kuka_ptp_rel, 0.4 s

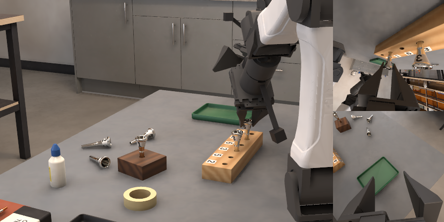R joints -43 -10 134 52 47 89, 324 -346 108, 50 46 -73, 73 -68 7, 75. L joints 67 1 125 9 91 1, 219 -64 69, 30 -64 -71, 91 42 0, 24. Camera 61 1020 444, 28 -91 -30, -96 -29 -2

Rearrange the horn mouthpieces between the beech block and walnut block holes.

L: PTP_REL {A1 -0.48, A2 -7.88, A3 0.36, A4 1.60, A5 -0.71, A6 -0.68}
L: GRIP(13.8)
